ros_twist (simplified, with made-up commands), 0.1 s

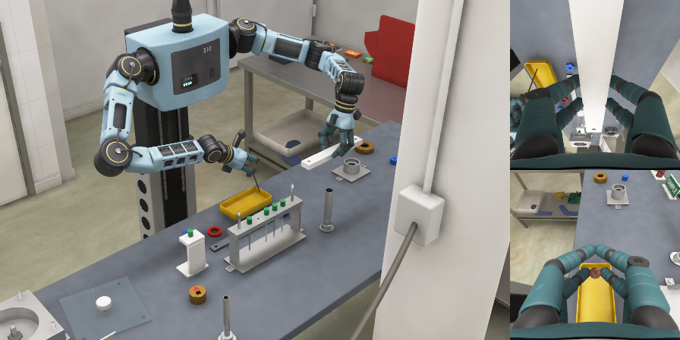R 300 71 161, 0 82 -57, 100 0 0, 0, tips 19 -6 130, 19 7 130, -19 15 131, -19 -14 131. L 529 203 255, -1 -26 -97, 100 -3 0, 27, tips 18 21 130, 19 -22 131, -19 -22 131, -19 21 130. Base. Camera 1634 -1195 1269, -61 59 -52, 69 72 0

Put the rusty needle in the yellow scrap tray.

right_twist: {linear: {x: 0.005, y: -0.004, z: -0.076}, angular: {x: 0.00, y: 0.00, z: 0.00}}
right_gripper: {position: 0.000}
right_thumb: {thumb_x: 0.000, thumb_y: 0.000, thumb_z: 0.000}
right_index: {index_x: 0.000, index_y: 0.000, index_z: 0.000}
right_middle: {middle_x: 0.000, middle_y: 0.000, middle_z: 0.000}
right_ring: {ring_x: 0.000, ring_y: 0.000, ring_z: 0.000}
left_twist: {linear: {x: 0.000, y: 0.000, z: 0.000}, angular: {x: 0.00, y: 0.00, z: 0.00}}
left_gripper: {position: 0.012}
left_thumb: {thumb_x: 0.000, thumb_y: 0.000, thumb_z: 0.000}
left_index: {index_x: 0.000, index_y: 0.000, index_z: 0.000}
left_middle: {middle_x: 0.000, middle_y: 0.000, middle_z: 0.000}
left_ring: {ring_x: 0.000, ring_y: 0.000, ring_z: 0.000}
cmd_vel: {linear: {x: 0.000, y: 0.000}, angular: {z: 0.00}}
